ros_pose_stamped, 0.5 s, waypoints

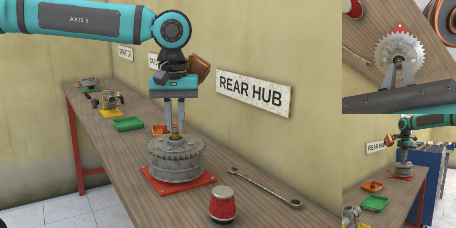R 613 -167 137, 0 0 -100, -93 37 0, 16. Camera 421 -840 385, 25 92 -30, 96 -27 -3
pose: {position: {x: 0.6131, y: -0.1670, z: 0.1375}, orientation: {x: -0.563, y: 0.827, z: -0.001, w: 0.001}}
gripper: {position: 0.0161}

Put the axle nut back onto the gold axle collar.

pose: {position: {x: 0.6130, y: -0.1672, z: 0.1354}, orientation: {x: 0.014, y: 1.000, z: 0.001, w: 0.000}}
gripper: {position: 0.0000}
